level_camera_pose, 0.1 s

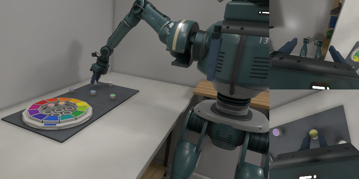R -214 381 1220, -35 92 19, 49 1 87, 26. L 198 88 343, 0 100 0, -85 0 52, 110. Base. Camera 1215, 2 32 95, 100 -7 0
R447595555465592519549501587026 L550522336500600500415500552110 B500500500

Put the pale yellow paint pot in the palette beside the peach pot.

R447596555462588529561501579000
